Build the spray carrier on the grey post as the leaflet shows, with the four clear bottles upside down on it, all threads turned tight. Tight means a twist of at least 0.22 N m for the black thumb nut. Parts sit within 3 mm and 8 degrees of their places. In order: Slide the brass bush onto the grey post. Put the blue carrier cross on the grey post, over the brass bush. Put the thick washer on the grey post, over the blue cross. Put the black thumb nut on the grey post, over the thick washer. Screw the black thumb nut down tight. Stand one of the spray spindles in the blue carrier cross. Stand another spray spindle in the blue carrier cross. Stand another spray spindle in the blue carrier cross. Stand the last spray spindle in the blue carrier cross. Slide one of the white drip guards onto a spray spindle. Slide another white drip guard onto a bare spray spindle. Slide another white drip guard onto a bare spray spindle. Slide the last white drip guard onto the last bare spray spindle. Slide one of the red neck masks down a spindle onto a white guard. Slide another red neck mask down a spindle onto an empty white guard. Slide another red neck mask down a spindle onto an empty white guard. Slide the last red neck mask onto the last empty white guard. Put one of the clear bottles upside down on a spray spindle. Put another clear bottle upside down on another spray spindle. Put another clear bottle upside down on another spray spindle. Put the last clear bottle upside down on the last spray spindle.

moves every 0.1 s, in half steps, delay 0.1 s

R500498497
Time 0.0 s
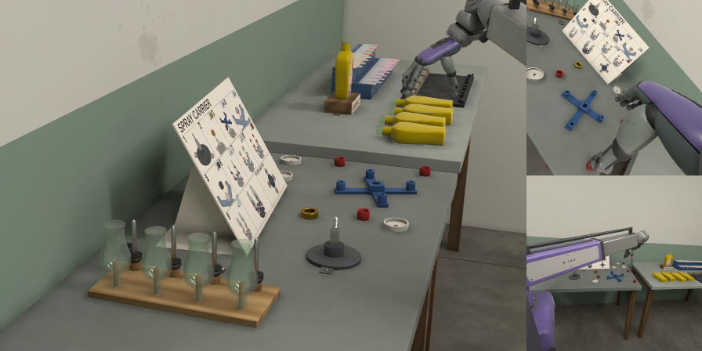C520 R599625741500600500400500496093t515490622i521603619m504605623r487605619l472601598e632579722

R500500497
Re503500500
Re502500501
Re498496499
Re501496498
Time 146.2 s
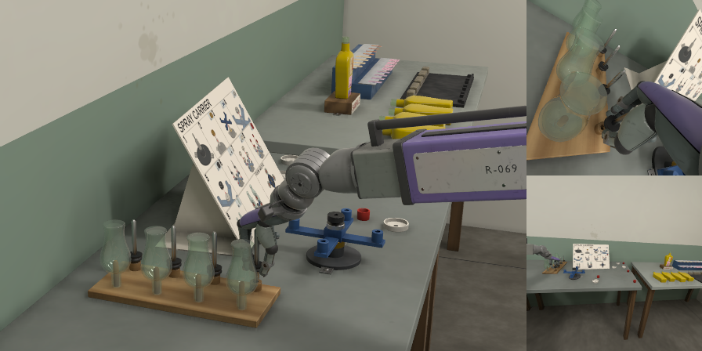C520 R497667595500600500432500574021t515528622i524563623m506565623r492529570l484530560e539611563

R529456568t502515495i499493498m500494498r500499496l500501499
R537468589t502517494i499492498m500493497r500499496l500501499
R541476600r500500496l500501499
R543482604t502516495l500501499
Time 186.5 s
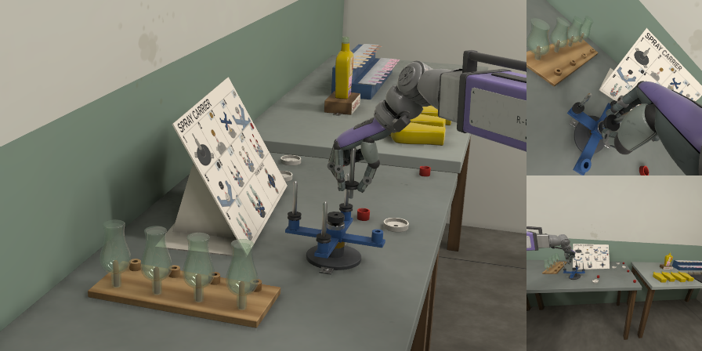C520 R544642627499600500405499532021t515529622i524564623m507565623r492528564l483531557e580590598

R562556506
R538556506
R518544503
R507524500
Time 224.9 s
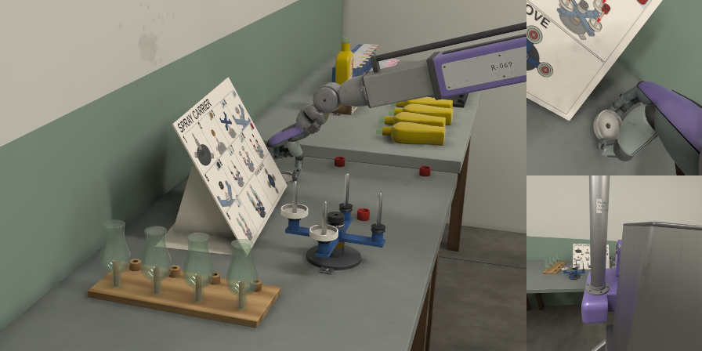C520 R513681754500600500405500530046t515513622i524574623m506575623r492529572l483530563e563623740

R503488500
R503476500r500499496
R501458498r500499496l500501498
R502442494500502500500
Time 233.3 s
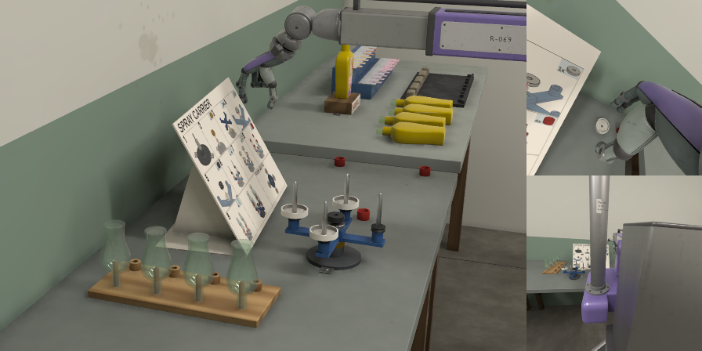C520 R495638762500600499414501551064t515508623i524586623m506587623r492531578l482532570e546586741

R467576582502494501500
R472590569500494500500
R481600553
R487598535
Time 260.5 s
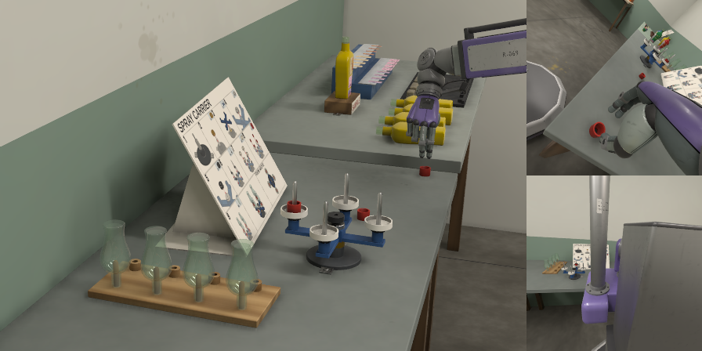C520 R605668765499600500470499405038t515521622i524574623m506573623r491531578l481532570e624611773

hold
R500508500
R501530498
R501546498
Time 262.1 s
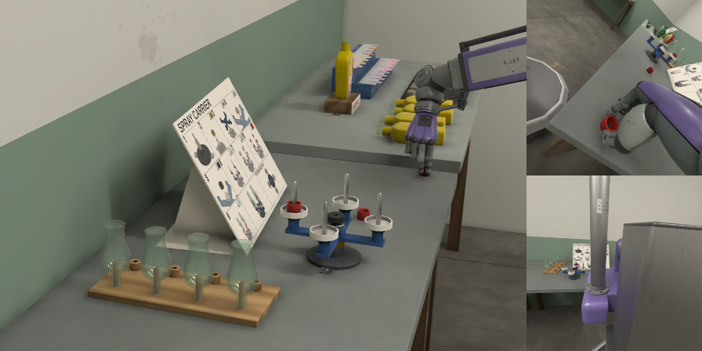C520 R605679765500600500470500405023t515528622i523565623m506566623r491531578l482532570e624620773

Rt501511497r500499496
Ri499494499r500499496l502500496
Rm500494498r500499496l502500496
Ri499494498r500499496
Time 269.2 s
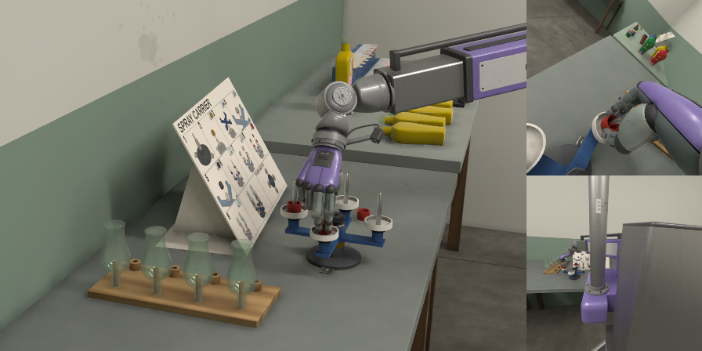C520 R529658616500600500470500405021t515529622i524565623m506566623r492528564l483531557e557603652

Rt500499500i500501500r500500499l500500501
Rt500499500m500501500r501500500l500500501
Rt500497500i500503500m500503500
Rt500492500i500508500m500507500r500500503l500500504
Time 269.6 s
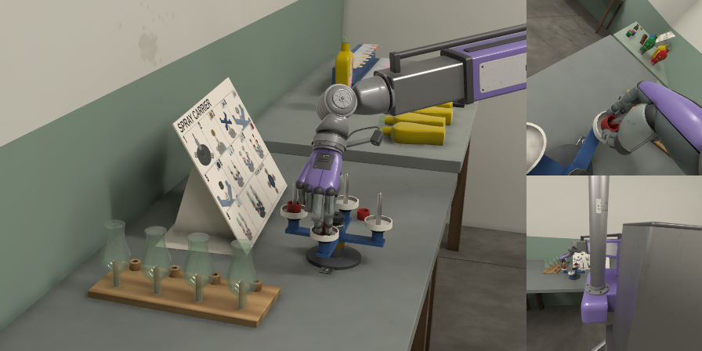C520 R529658616500600500470500405024t515528622i524566623m506567622r492528565l483531557e557604652

R500494503t500491500i499509499m500509500l500500505
R500484503t500490500i499509499m500510500r499502509l500501510
R500468503i500503500m500506501l500501506
R502448501t500500501i500499500m500499500r499501505
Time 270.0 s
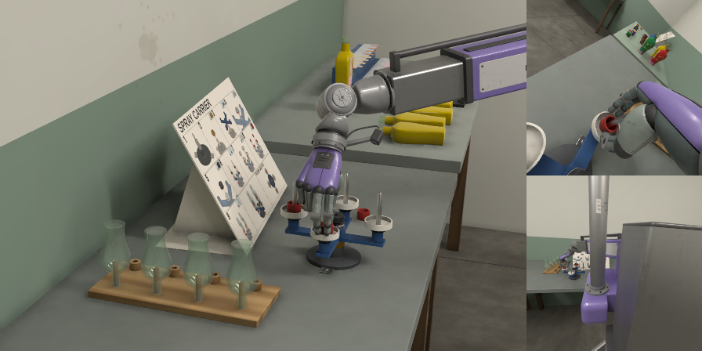C520 R529657616500600500470500405042t515520621i523576622m506577622r492529571l482531563e557602652

R502430504m500496501r500501503l500501502
R501414513500502500500t500503500i500498500m500496500r500501503l500501502
R495414534500506500500t500502500r500501503l500501502
R488436571500514500500l500501505
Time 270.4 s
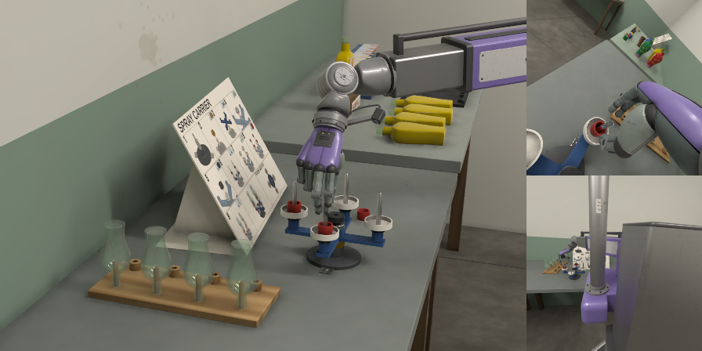C520 R529645617500600500469500405039t515520622i523574622m506574623r492530576l482532566e558593653

R483464601500520500500
R480484619500522500500l500500503
R480490622500522500500
R479492623500522500500
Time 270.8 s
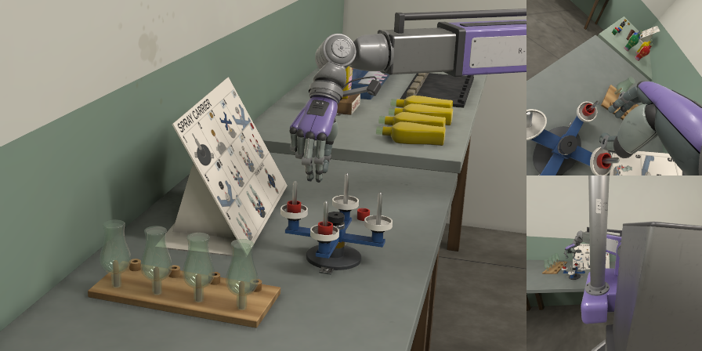C520 R525636633500600500459500409037t515521622i524574623m506574623r492531578l482532570e558586666

R480492622500522500500
R480494622501524498500
R480494622503524500500
R479494621502522501500
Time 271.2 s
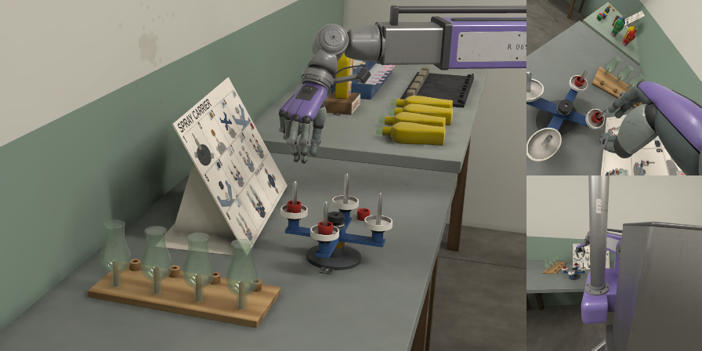C520 R521635656500600499446500416037t515521622i524573623m506574623r492531578l482532570e558585684

R477492622502522501500
R479492621500522500500
R480492622500524500500
R480494622502524501500
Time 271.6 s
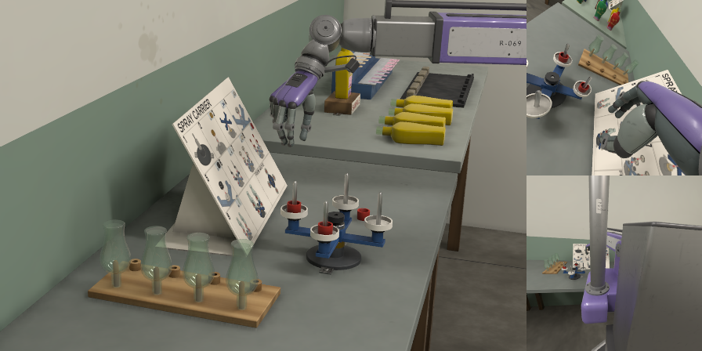C520 R516634679500600500434500425037t515521622i524573623m506574623r492531578l482532570e557584701

R480492622502522501500
R479492621503522500500
R480492622501522498500
R479494621502524501500
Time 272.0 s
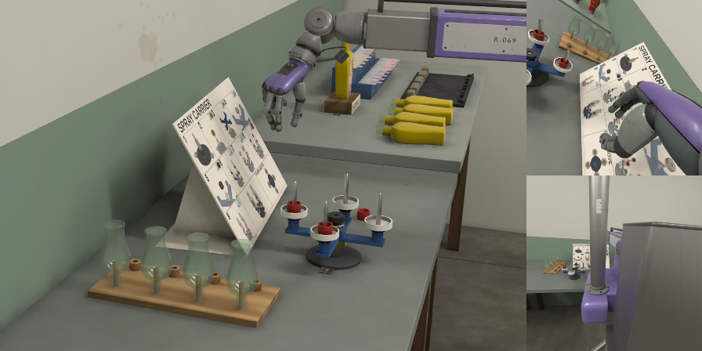C520 R511633702500600500423500436037t515521622i524573623m506574623r492531578l482532570e555583719

R480494622502524501500
R480494622502522501500
R481496620500522500500
R480500619502522501500
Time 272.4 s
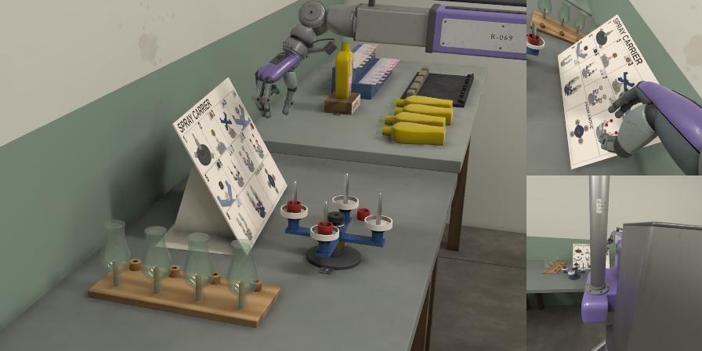C520 R507632725500600500414500448037t515521622i524573623m506574623r492531578l482532570e553582735

R480502619502524501500
R479504621502524501500
R481508620500522500500
R481514620501522498500
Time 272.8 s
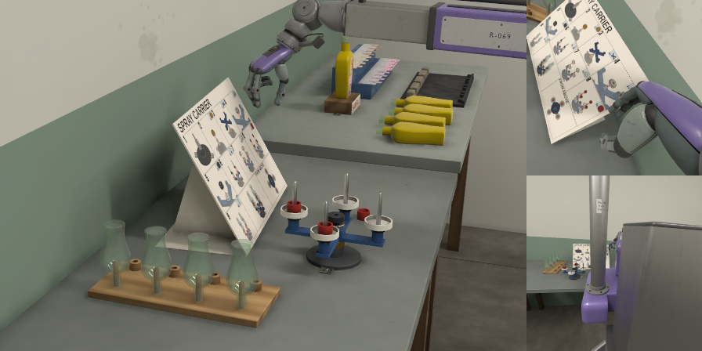C520 R502633748500600500407500462037t515521622i524573623m506574623r492531578l482532570e549583752

R481520617503522500500
R479526616502522501500
R480534615502522501500
R482542609502522501500
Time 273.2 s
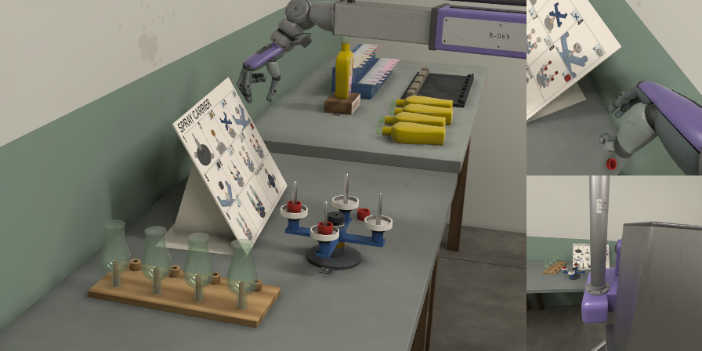C520 R497637771500600500403500476037t515521622i524573623m506574623r492531578l482532570e545586769

R483554604502520501500
R486570594502518501500
R486580579502516501500
R491588560502512501500
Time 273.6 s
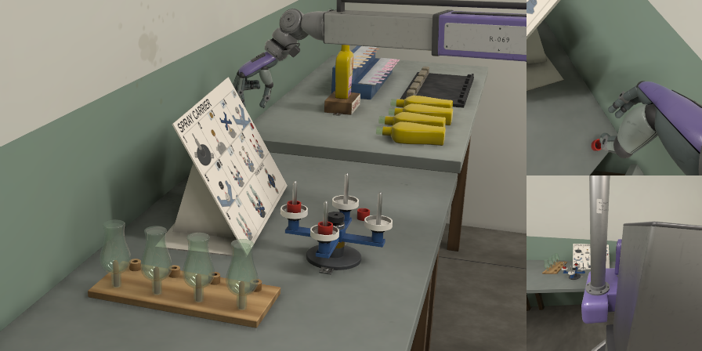C520 R493647792500600499401500489037t515521622i524573623m506574623r492531578l482532570e542595785

R495588541502508501500
R498580523
R501560513500502500500
R501530506
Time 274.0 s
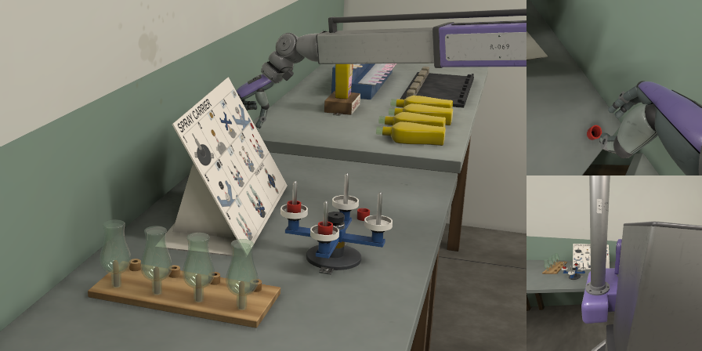C520 R491664801500600500400500495037t515521622i524573623m506574623r492531578l482532570e540610792

R502510501
hold
hold
hold
hold
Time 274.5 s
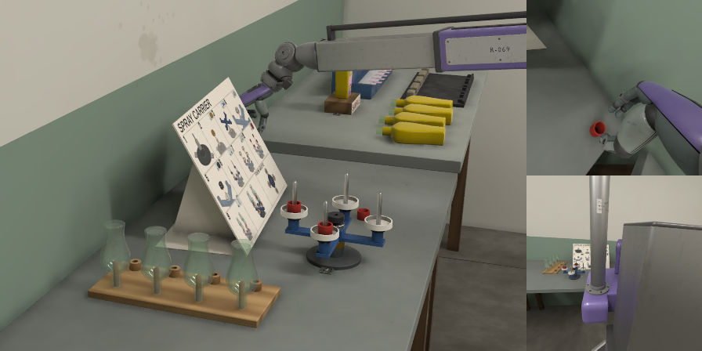C520 R491669802500600500400500496037t515521622i524573623m506574623r492531578l482532570e539614792

R502496497
hold
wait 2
R502520501
R503542500
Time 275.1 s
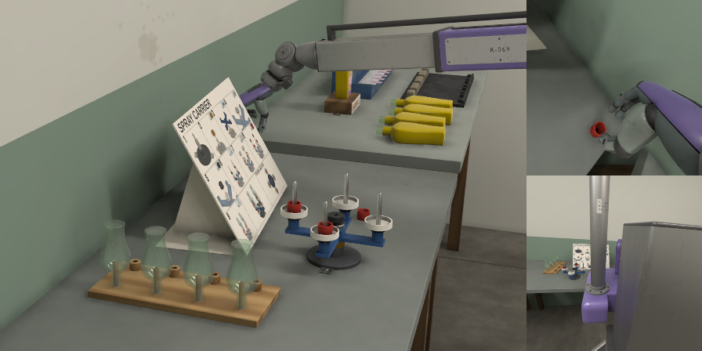C520 R491668801500600500400500496037t515521622i524573623m506574623r492531578l482532570e539614792

R503552500
R501544498t500502500m500499500
R500530500t500505500i500497500m500495500
R500518500t500505500
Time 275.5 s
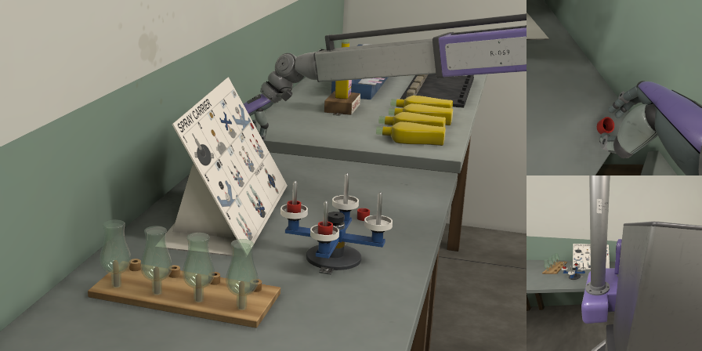C520 R491678801500600500400500496036t515522622i524573623m506573623r492531578l482532570e539622792

R503508500t500505500m500495500
Rt500505500i500497500m500495500
Rt500504500m500495500
Rt500505500i500497500m500495500
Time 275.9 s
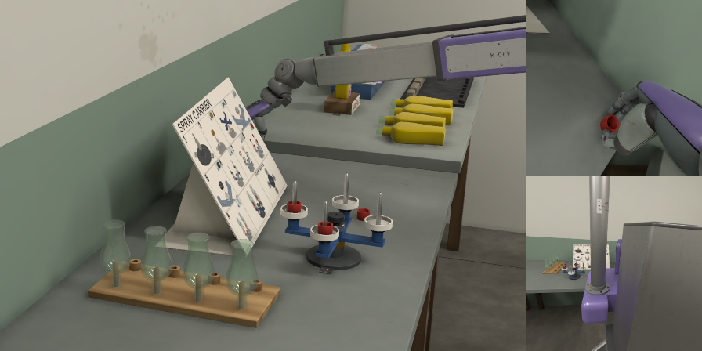C520 R491680801500600500400500496027t515527622i524570623m506567623r492531578l482532570e539624792

Rt499500500i500497501m500501500
hold
Ri500496500m500501499
Rt500500499i500493499
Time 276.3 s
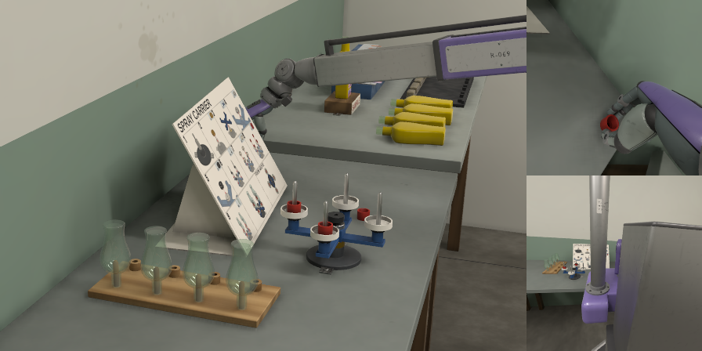C520 R491680801500600500400500496024t515528623i524567623m506567623r492531578l482532570e539624792

Ri500492499
Rt501506499i500497500m500498500
Rt502513497i499498500m500496499r500499497l501500498
Rt502516495i499497499m500495498r500499496l502499496
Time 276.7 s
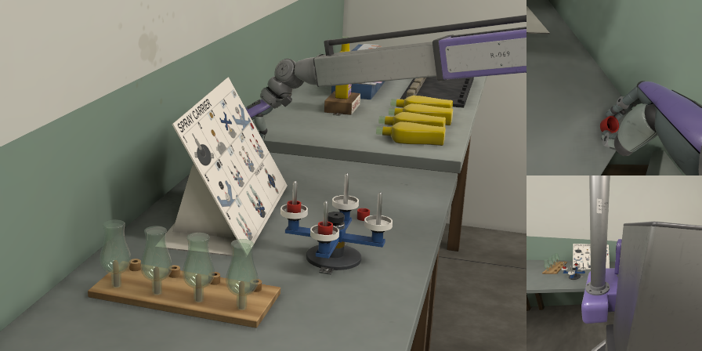C520 R491680801500600500400500496023t514526622i524562623m506567622r492531578l482532570e539624792

Rt502514496i499495499
R503492500t501511497i499492499m500495499r500499496l502499496
R503482500m500494498r500499496l501499496
R503464500r500499496l501499496
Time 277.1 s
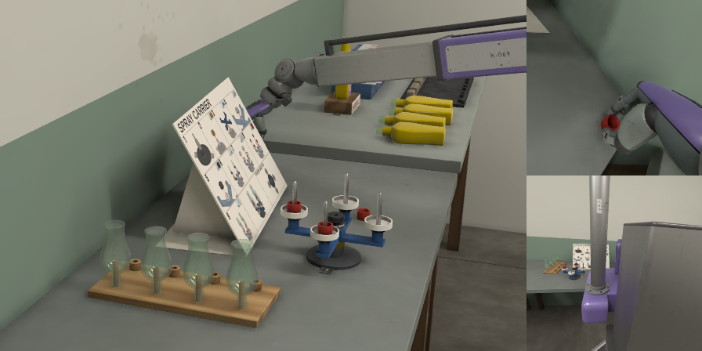C520 R491680801500600500400500496021t515530622i524565623m506567622r492530575l483531566e539624792

R504446501r500499496l501499496
R509426504502502501500i499494499m500496499r500499496l501500496
R517410507
R531398512500504500500t501512496r500499496
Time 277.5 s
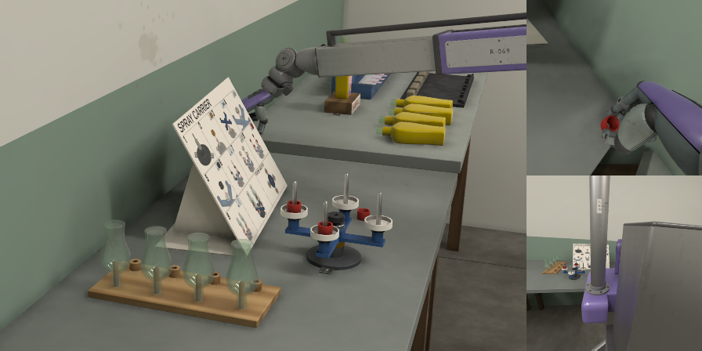C520 R492670802500600500400500496020t515529622i524563623m506565622r492529570l484530561e540616792

R543392516r500499496l500500498
R555394523500506500500
R569404528500506500500t502513496i499493499m500494498r500500497l500501499
R581414535500508500500t502515495
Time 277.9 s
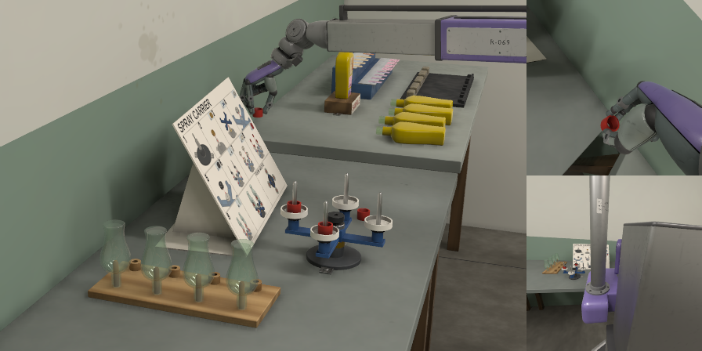C520 R499651805500600500400500499020t514529622i524563623m506566623r492528567l484530558e547599794

R589426538500508500500t502516494i498492498m500493497r500501498l500501500
R598436542498510499500r500501498
R601446544500510497500t502516495r500501498
R606454545501510498500i499491498r500501497
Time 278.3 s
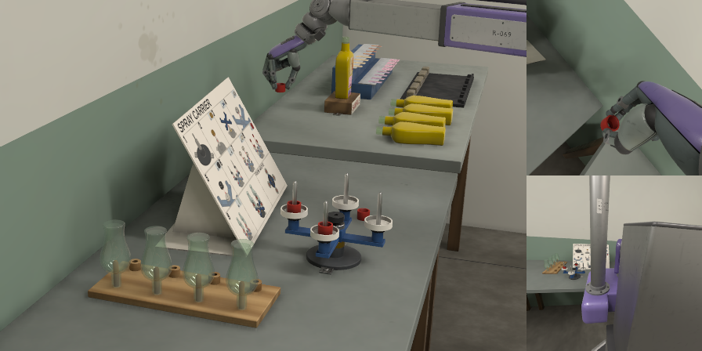C520 R515636812499600500400499504020t515530622i524564623m506566622r492528565l483531557e562586798

R607462546500510500500
R610468546500510500500
R612472547500510500500
R610476546501510498500
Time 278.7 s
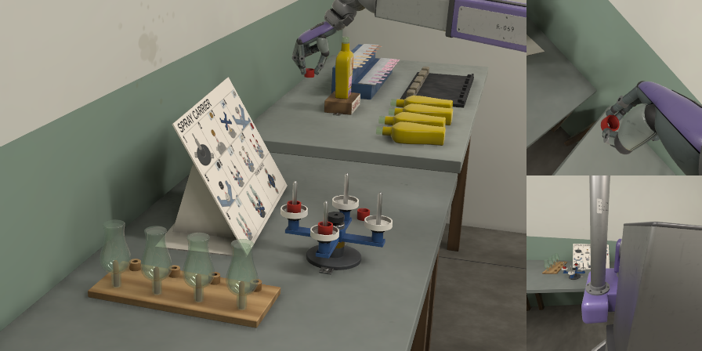C520 R535629821499600500401499511020t515530622i524564623m506566622r492529564l483531556e580579803

R609476548500510497500
R609476548500510497500t502514496
R611476549500510500500t502515495
R612478547500510500500
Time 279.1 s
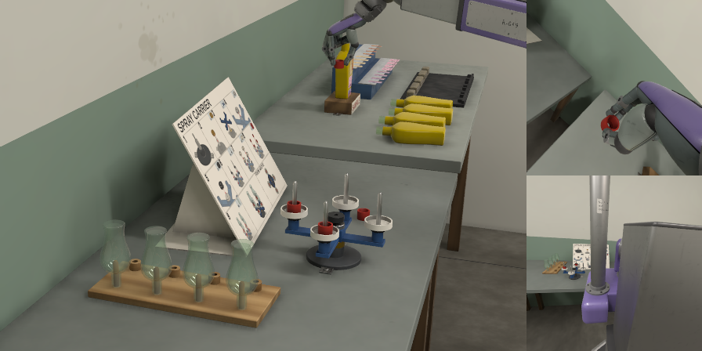C520 R556624831500600500402500518020t515530622i524564623m506566622r493529564l483531556e598576809

R612476547500510500500
R610476546501510498500
R607476546501510498500
R600480543500510497500
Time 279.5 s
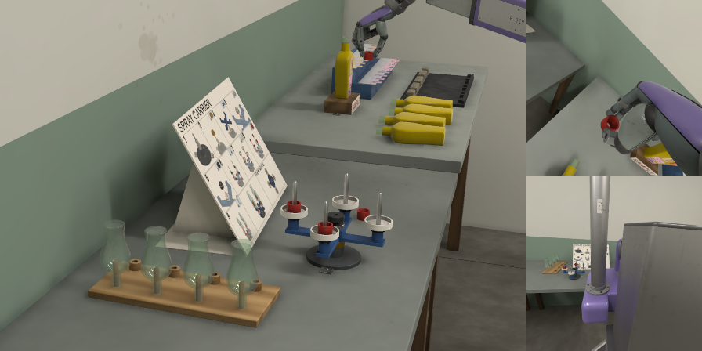C520 R577620841499600500403499524020t515530622i524564623m506566622r493529564l483531556e617572815

R589482538498510499500t502513496i498492498m500494498
R564486527t503515495i498491498m500493498
R533490512t502513496i498492498m500494498
Rt502511497i499493499m500495499
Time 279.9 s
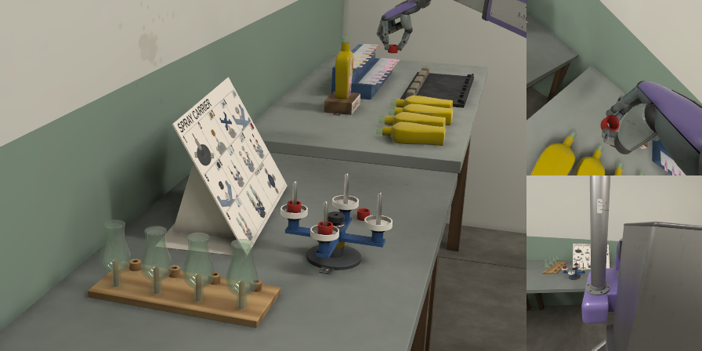C520 R594617848500600500405500530020t515530622i524564623m506566622r493529564l483531556e631569820

Rt501511497
hold
hold
hold
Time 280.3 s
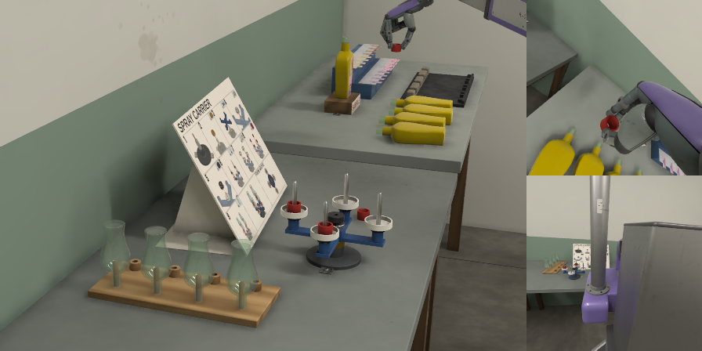C520 R595616849500600500405500530021t515529622i524564623m507565623r493529564l483531556e632569821

hold
R500500497
hold
hold
R500500500
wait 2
B500503500
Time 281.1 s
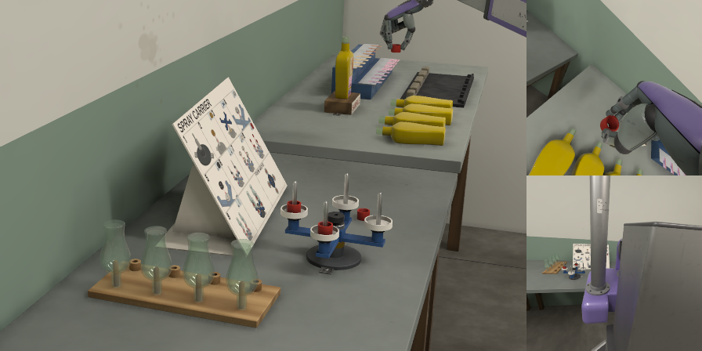C520 R595617849500600500405500530021t515529622i524563623m507565623r493529564l483531556e631569821

B500508500
B499515500
B499521500
B499527500
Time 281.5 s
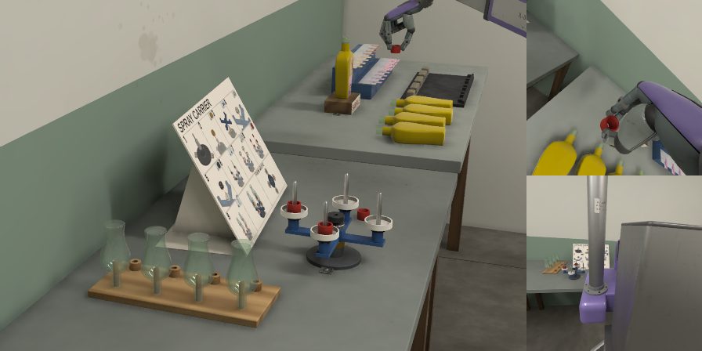C520 R594617845500600500405500530021t515529622i524563623m507565623r493529564l483531556e630569815

B499532499
B498538499
B498543500
B498549500
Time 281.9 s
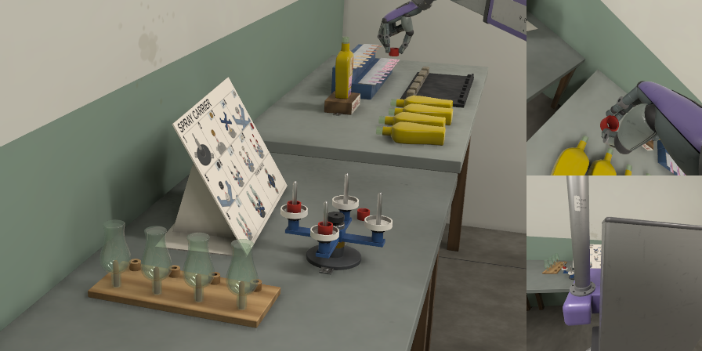C520 R591617832500600500405500530021t515529622i524563623m507565623r493529564l483531556e626569801

B498553500
B498558499
B498561499
B497565499
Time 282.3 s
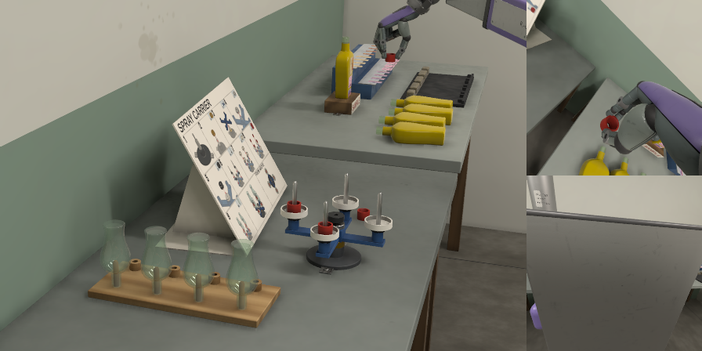C520 R585617813500600500405500530021t515529622i524563623m507565623r493529564l483531556e622569784

B497568500
B497571500
B497574499
B497575499
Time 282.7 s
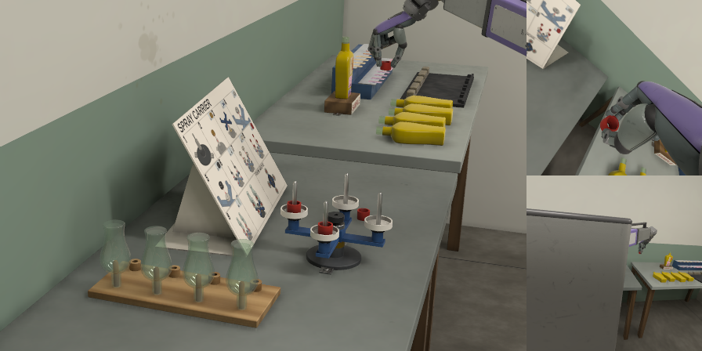C520 R578617786500600500405500530021t515529622i524563623m507565623r493529564l483531556e614569757

B497576499
B497578500
B497577499
B497577499
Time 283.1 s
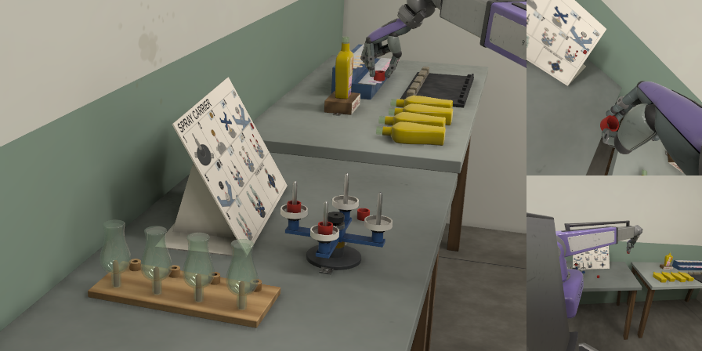C520 R570617755500600500405500531021t515529622i524563623m507565623r493529564l483531556e606569727

B497577499
B497575500
B497574500
B497572499
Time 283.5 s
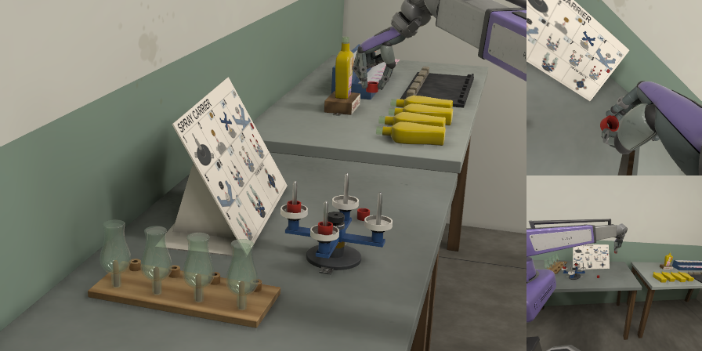C520 R562617725500600500405500531021t515529622i524563623m507565623r493529564l483531556e598569697

B497569499
B497565499
Ri499495499m499495498 B498561500
B498557500
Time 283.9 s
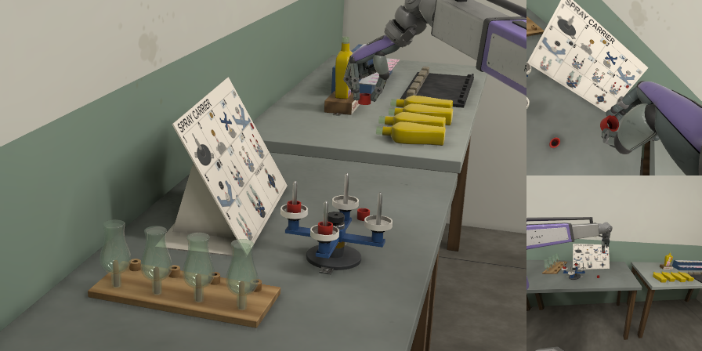C520 R554617697500600500405500531021t515529622i524563623m507565623r493529564l483531556e590569669

B498554500
B498549499
B498543499
B498538499
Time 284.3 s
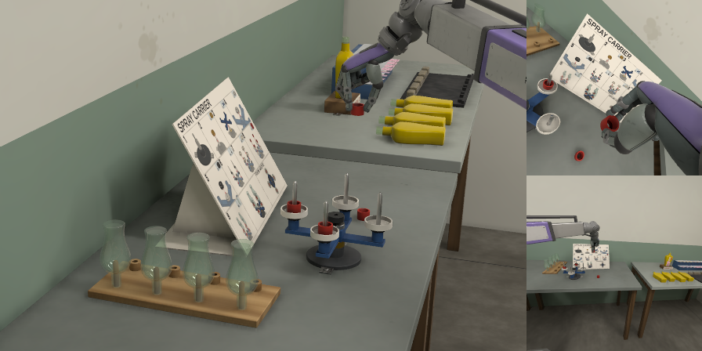C520 R548617675500600500405500531020t515529622i524563623m506565622r493529564l483531556e584569647

B499533500
B499527500
B499521500
B499514500
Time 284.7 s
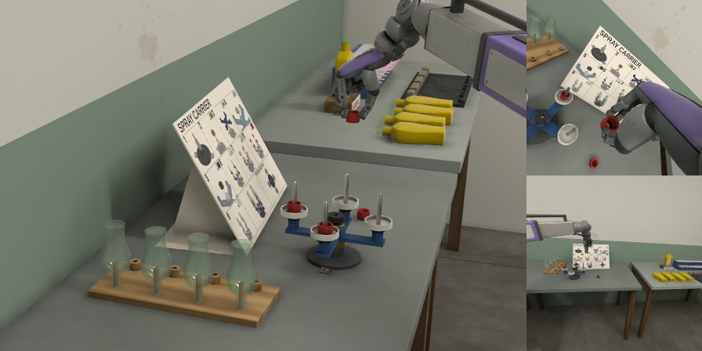C520 R544617661500600500405500531020t515529622i524563623m506565622r493529564l483531556e580569632

B500508500
hold
hold
Rt500512497
